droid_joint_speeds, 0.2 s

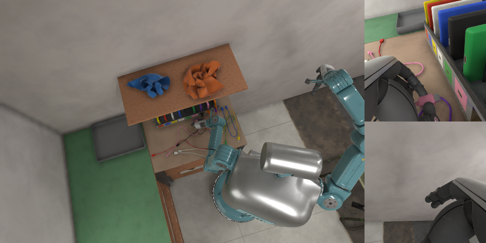R joints 136 6 -80 61 -90 102 -125, 473 -22 654, 0 0 -100, 100 0 0, 96, tips 15 -12 123, 21 106 124, 4 106 125. L joints -5 9 13 101 -37 -96 133, 299 505 28, 34 39 -86, 74 -67 -1, 4, tips 19 -33 106, 18 -59 108, 6 -45 63. Torso joints 407. Base. Camera -202 248 1653, 27 21 -94, 39 -92 -9

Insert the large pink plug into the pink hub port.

[0.00, 0.00, 0.00, 0.01, 0.00, 0.00, 0.01, 0.00, 0.000, 0.000, 0.000, 0.000, 0.000, 0.000, 0.000, 0.000, 0.000, 0.18, 0.14, -0.02, -0.29, 0.10, 0.07, 0.05, 1.00, 0.000, 0.000, 0.000, 0.000, 0.000, 0.000, 0.000, 0.000, 0.000, 0.002, 0.000, 0.000, 0.00]
